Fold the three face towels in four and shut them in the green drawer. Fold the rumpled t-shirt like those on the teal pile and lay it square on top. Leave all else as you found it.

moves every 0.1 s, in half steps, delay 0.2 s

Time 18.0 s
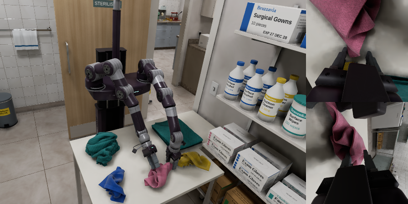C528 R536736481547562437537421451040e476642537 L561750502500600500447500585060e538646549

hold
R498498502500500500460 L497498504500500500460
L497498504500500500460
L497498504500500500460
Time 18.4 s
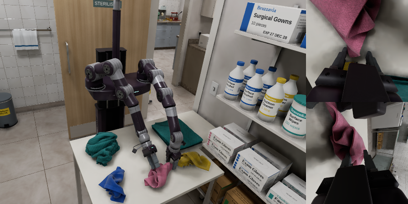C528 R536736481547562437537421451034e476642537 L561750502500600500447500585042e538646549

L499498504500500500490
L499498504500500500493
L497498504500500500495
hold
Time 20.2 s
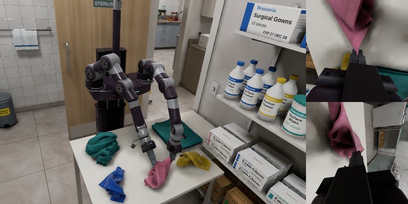C528 R532727482544565438538424447002e474633537 L561736504503600495448505585007e539629548

R472442507507504505500 L503420515489500492500
R470440511507504505500 L502422521489500492500
R467436514507504505500 L499422526489500494500
R466434516509502506500 L497422528487500493500
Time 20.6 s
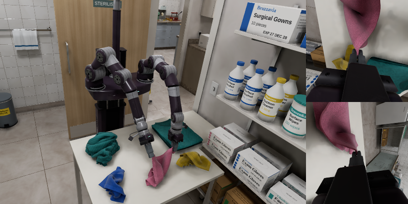C528 R526714483540570441539429442002e470615538 L562717508508599488448515584007e538605553

R466434516509502506500 L496424530487500492500
R466432518509504506500 L496424532489500492500
R466432518509504506500 L494426533489500492500
R468432520507504505500 L492426533487500492500
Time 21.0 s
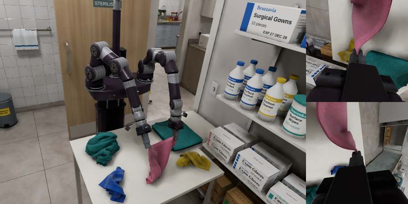C528 R519699487536575445541434437002e465599541 L561700514514597478449526582007e535587562

R469432523507504505500 L492428533487500493500
R471430525509502508500 L490428533489500494500
R473432525511502508500 L488430532491500492500
R472430527509502506500 L485428534489500492500
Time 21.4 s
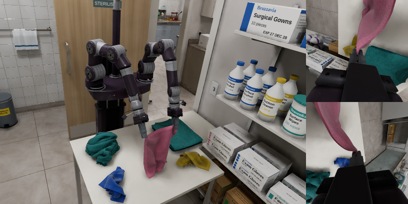C528 R512684492533579449542439433002e460582544 L560685521519593469451536579007e530573573

R472430529509500506500 L483430535489500494500
R474430532509500508500 L483430535491500494500
R474432530509500508500 L485432536491500494500
R479448525509500506500 L489446528493500495500
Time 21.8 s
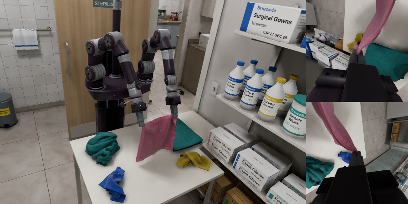C528 R507671497530583453544445429002e456569547 L557671528523590463453544576007e524565584

R485464517 L490462519494500497500
R492484509 L494480509
R498496502502500500500
hold
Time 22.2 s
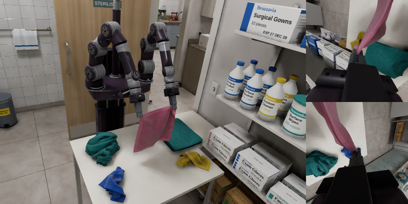C528 R504661502527586457545449427002e452557550 L555661534526587458454549574007e517557596

hold
hold
L498498502498500498500
R495498503
